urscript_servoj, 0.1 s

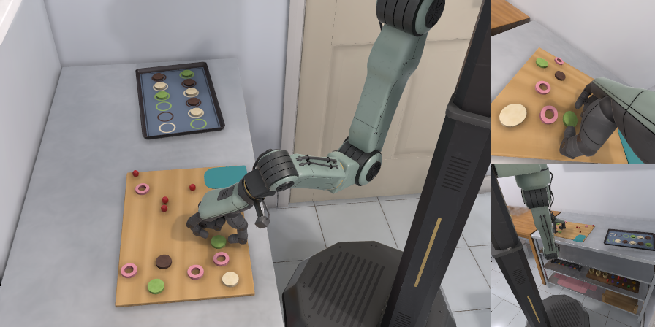R joints -71 7 117 -31 -99 43, 325 425 822, 2 0 -100, 96 27 2, 28, tips 22 24 129, 22 89 130, 8 53 90, -14 49 80. Torso joints 571. Base. Camera -112 1126 1796, 35 -66 -67, -89 -46 0
servoj([-1.2417, 0.1308, 2.0418, -0.5430, -1.7298, 0.7533])
rq_move(194)
set_thumb([0.022, 0.024, 0.129])
set_index([0.022, 0.089, 0.130])
set_middle([0.008, 0.053, 0.090])
set_ring([-0.014, 0.049, 0.080])
set_torso([0.571])
set_base([0.000, 0.000, 0.0000])

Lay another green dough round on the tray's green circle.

servoj([-1.2418, 0.1150, 2.0177, -0.5403, -1.6930, 0.7756])
rq_move(193)
set_middle([0.008, 0.053, 0.089])
set_base([0.000, 0.000, -0.0004])
